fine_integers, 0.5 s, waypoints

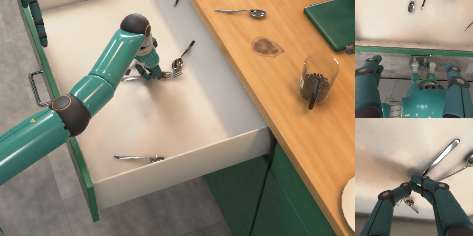R 716 73 25, 21 15 -97, -45 89 4, 0, tips 0 -2 143, 12 3 144, -12 4 145. L 445 138 262, 0 0 -100, 0 -100 0, 126, tips 0 75 145, 12 -74 147, -12 -74 147. Camera 352 -956 1232, 25 56 -79, 93 -38 2
71608,7296,2456,-6655,28150,1449,0,0,-212,14283,1152,262,14424,-1151,369,14499,44481,13785,26205,31414,-1,0,12610,0,7515,14544,1151,-7405,14655,-1152,-7405,14655

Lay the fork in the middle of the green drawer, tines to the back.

71606,7289,3343,-6658,28141,1446,2106,0,-1946,14538,1152,1808,14617,-1152,1846,14652,44477,13790,26206,31413,0,0,12610,0,7515,14544,1152,-7405,14655,-1151,-7405,14655
